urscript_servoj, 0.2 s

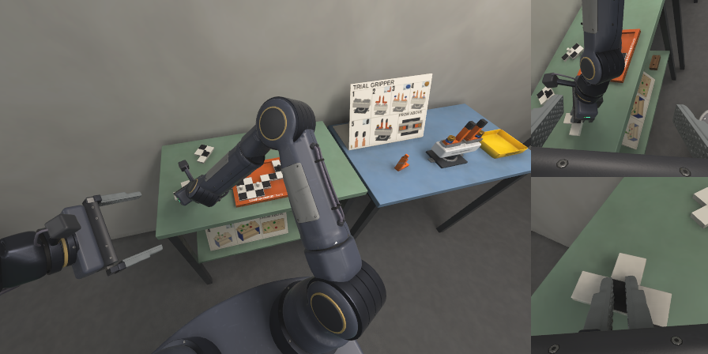R joints -12 58 14 101 42 -31 119, 585 45 876, 70 28 -66, 37 -93 0, 11. L joints -4 -15 -5 131 39 48 56, 333 115 1115, 36 -72 -59, -90 -9 -43, 110. Torso joints 520. Camera 42 -29 1528, 57 -25 -78, -40 -92 0
servoj([-0.2141, 1.0188, 0.2471, 1.7646, 0.7349, -0.5453, 2.0756]) # right
rq_move(228) # right
servoj([-0.0668, -0.2695, -0.0937, 2.2849, 0.6726, 0.8445, 0.9803]) # left
rq_move(0) # left
set_torso([0.520])

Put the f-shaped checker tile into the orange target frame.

servoj([-0.1204, 0.9387, 0.2427, 1.8319, 0.6793, -0.5235, 2.1007]) # right
rq_move(254) # right
servoj([-0.0668, -0.2686, -0.0931, 2.2844, 0.6723, 0.8437, 0.9811]) # left
